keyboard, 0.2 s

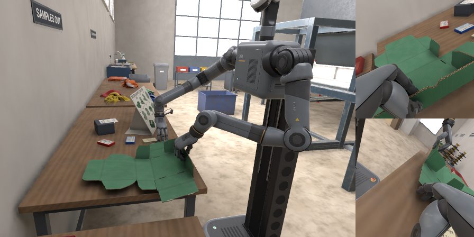R -73 552 1329, 0 100 -3, 20 -3 -98, 96, tips 17 -26 116, 30 119 116, 6 114 119, -19 120 113. L 43 470 941, 9 95 28, 98 -14 16, 0, tips 17 -33 122, 24 -47 124, 6 -47 122, -13 -47 120. Base. Camera 563, 1 30 95, 100 -4 0

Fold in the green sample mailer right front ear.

R> a1 r4 s3 k1 middle 0 2 -1 L> d4 f17 k1 j4
